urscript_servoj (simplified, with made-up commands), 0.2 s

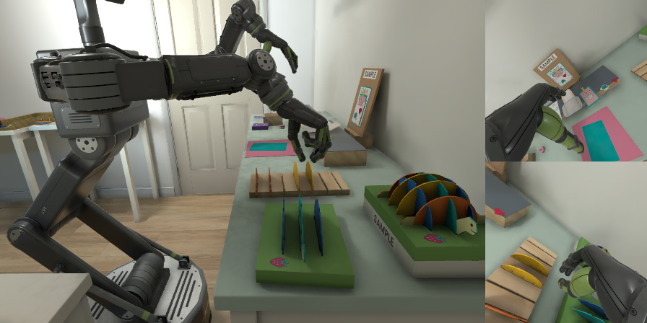R joints 88 49 -88 86 -117 62 -135, 620 -271 107, 2 -1 -100, 100 -2 2, 10, tips 15 35 124, 23 59 125, 7 60 125, -10 40 66, -21 38 58. L joints 91 28 -57 88 57 -101 48, 575 133 286, 0 0 -100, -100 0 0, 96, tips 15 12 123, 21 -106 124, 4 -106 125, -13 -107 122, -28 -104 102. Torso joints 349. Camera 525 -885 312, -8 94 -33, 100 7 -7
right: servoj([1.5356, 0.8475, -1.5351, 1.5010, -2.0505, 1.0765, -2.3575])
right: rq_move(229)
right: set_thumb([0.015, 0.035, 0.124])
right: set_index([0.023, 0.059, 0.125])
right: set_middle([0.007, 0.060, 0.125])
right: set_ring([-0.010, 0.040, 0.066])
right: set_little([-0.021, 0.038, 0.058])
left: servoj([1.5818, 0.4816, -0.9934, 1.5334, 0.9959, -1.7620, 0.8295])
left: rq_move(0)
left: set_thumb([0.015, 0.012, 0.123])
left: set_index([0.021, -0.106, 0.124])
left: set_middle([0.004, -0.106, 0.125])
left: set_ring([-0.013, -0.107, 0.122])
left: set_little([-0.028, -0.104, 0.102])
set_torso([0.349])

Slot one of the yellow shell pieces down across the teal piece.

right: servoj([1.5286, 0.7329, -1.5370, 1.4463, -2.0616, 1.0974, -2.3156])
right: set_index([0.023, 0.058, 0.125])
right: set_little([-0.021, 0.039, 0.059])
